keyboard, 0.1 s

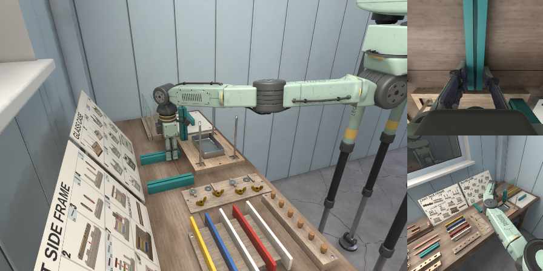R -138 509 848, 0 100 0, -34 0 94, 29. Base. Camera 1252, 0 45 89, 100 1 0

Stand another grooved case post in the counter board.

> d5 r14 w4 i2 q2 l2 x29
